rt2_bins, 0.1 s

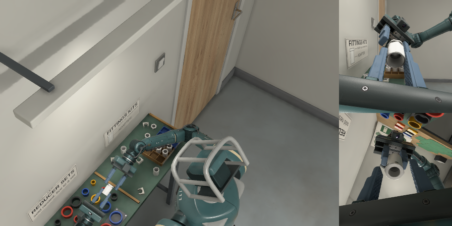R 444 103 213, 0 94 -35, -78 -22 -59, 48. L 444 150 201, -1 -94 33, -98 -6 -19, 29. Base. Camera -111 683 1764, 29 -55 -78, -83 -55 8

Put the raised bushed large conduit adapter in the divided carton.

0 128 128 128 128 128 128 211 128 128 128 128 128 128 210 128 128 128
